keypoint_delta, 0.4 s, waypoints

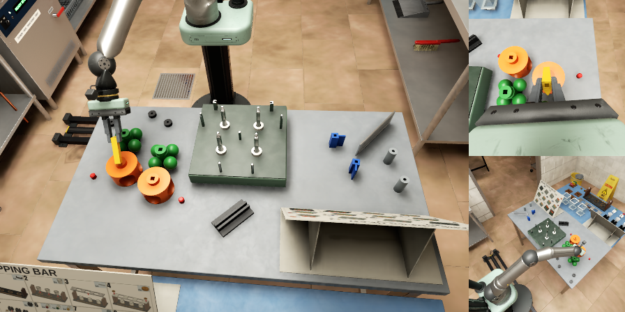R -430 764 617, 1 77 -64, -100 -1 -2, 17. Base. Camera 912, -6 82 57, 100 7 0

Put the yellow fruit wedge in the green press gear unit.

R500482500491502500508502501 B500500500
